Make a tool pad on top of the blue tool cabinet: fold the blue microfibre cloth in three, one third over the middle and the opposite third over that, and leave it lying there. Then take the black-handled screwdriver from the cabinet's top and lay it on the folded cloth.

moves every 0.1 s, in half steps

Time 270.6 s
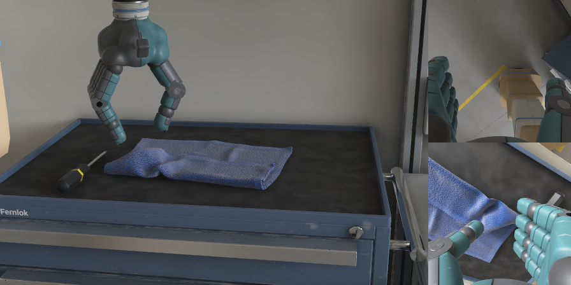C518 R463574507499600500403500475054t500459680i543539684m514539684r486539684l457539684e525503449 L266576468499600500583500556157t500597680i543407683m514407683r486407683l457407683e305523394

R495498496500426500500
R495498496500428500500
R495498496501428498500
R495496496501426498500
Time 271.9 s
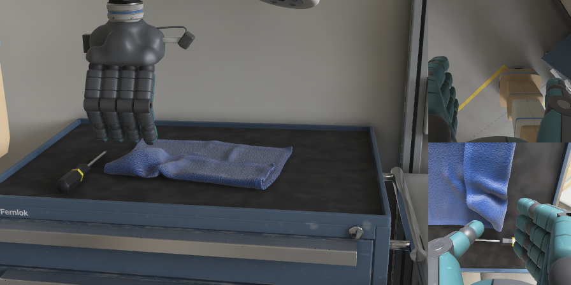C518 R461575507499600500481500402054t500459680i543539684m514539684r486539684l457539684e523507450 L266576468499600500583500556157t500597680i543407683m514407683r486407683l457407683e305523394

R489530513498496499500
R486540516496496499500
R486540516498496499500
R489536509498496499500
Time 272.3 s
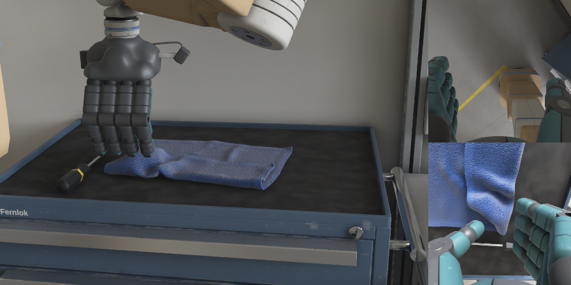C518 R458583511499600498484498401052t500459680i543537684m514537684r486537684l457537684e514521450 L266577468499600500583500556157t500597680i543407683m514407683r486407683l457407683e305523394

R496532501
R499528497
R501524496503500499500
R501512496
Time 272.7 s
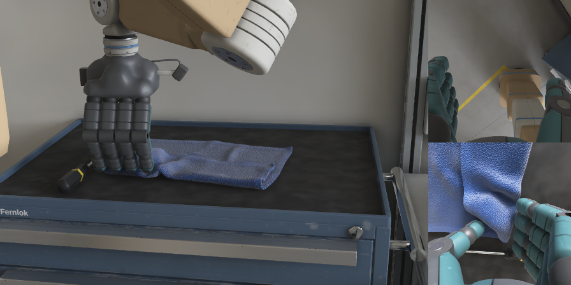C518 R457591511500600497486497401052t500459680i543537684m514537684r486537684l457537684e510527448 L266576468499600500583500556157t500597680i543407683m514407683r486407683l457407683e305523394

hold
hold
hold
hold
R500496494t500505500i500494500m500494500r500494500l500494500
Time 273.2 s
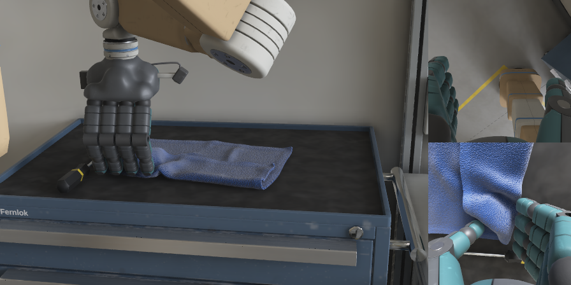C518 R457591511500600498486498401052t500459680i543537684m514537684r486537684l457537684e510528447 L266576468499600500583500556157t500597680i543407683m514407683r486407683l457407683e305523394

R499496491
R499496491t500505500i500494500m500494500r500494500l500494500
R499494491t500505500i500494500m500494500r500494500l500494500
R499494491t500505500i500494500m500494500r500494500l500494500
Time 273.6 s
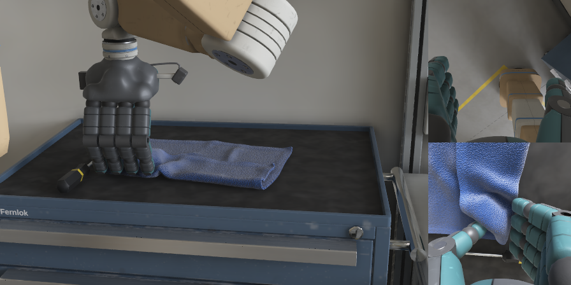C518 R457591510500600498485498401039t500465680i543529684m514529684r486529684l457529684e510528447 L266576468499600500583500556157t500597680i543407683m514407683r486407683l457407683e305523394

R499496491t500505500i500494500m500494500r500494500l500494500
R499496491t500505500i500494500m500494500r500494500l500494500
R499496491t500505500i500494500m500494500r500494500l500494500
R499496491t500505500i500494500m500494500r500494500l500494500
